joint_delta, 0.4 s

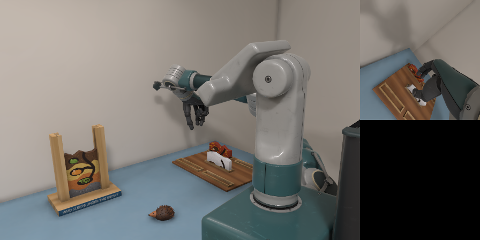R joints 126 40 -129 57 -100 98 -96, 619 -452 162, -10 -6 -99, 16 -99 4, 38, tips 15 20 124, 24 74 125, 7 73 125, -10 40 66, -21 39 59. Torso joints 455. Base. Camera -169 440 516, 67 -69 -27, -72 -69 -3

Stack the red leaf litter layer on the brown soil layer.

R411519509321471496494501t500500500i500499500m500500500r500500500l500501499 B500500500
